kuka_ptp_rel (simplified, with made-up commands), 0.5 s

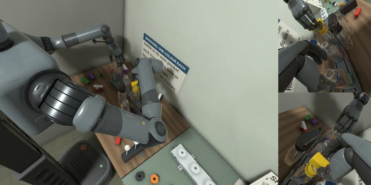R joints 31 47 -39 106 76 -66 -34, 529 -106 220, 0 -1 -100, 19 98 -1, 19, tips 17 25 123, 25 62 124, 6 59 124, -13 56 121. L joints 34 31 -26 87 74 -83 -60, 579 124 210, 4 0 -100, 3 100 1, 58, tips 17 -9 124, 27 -84 124, 6 -84 125, -16 -84 121. Torso joints 785. Base. Camera -6 -488 907, 54 35 -77, 63 -77 9

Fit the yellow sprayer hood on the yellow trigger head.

R: PTP_REL {A1 0.14, A2 0.55, A3 0.57, A4 1.21, A5 0.25, A6 -0.63, A7 0.85}
R: GRIP(20.9)
R: SET_thumb({thumb_x -5.5, thumb_y -39.5, thumb_z 16.1})
R: SET_index({index_x 1.9, index_y 21.5, index_z 8.7})
R: SET_middle({middle_x 0.0, middle_y 13.3, middle_z 5.8})
R: SET_ring({ring_x 0.0, ring_y 6.5, ring_z 2.3})
L: PTP_REL {A1 -0.32, A2 0.16, A3 0.06, A4 0.57, A5 -0.06, A6 0.02, A7 0.17}
L: GRIP(58.6)
SET_base({forward 0.1, left 0.0, turn_left 0.05})
